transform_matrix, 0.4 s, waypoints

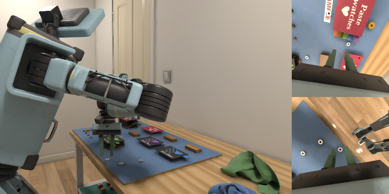R 266 -186 41, -11 -19 -98, -87 50 0, 28. L 582 146 88, 0 1 -100, 100 0 0, 28. Base. Camera -22 -947 358, 52 85 -11, 85 -53 1
right matrix: -0.484 -0.868 -0.110 0.266 -0.848 0.496 -0.189 -0.186 0.219 0.001 -0.976 0.041; gripper: 0.028
left matrix: -0.001 1.000 0.004 0.582 1.000 0.001 0.008 0.146 0.008 0.004 -1.000 0.088; gripper: 0.028
base: 0.000 0.000 0.000

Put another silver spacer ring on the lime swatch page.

right matrix: -0.491 -0.864 -0.112 0.266 -0.841 0.503 -0.197 -0.188 0.226 -0.002 -0.974 0.028; gripper: 0.029
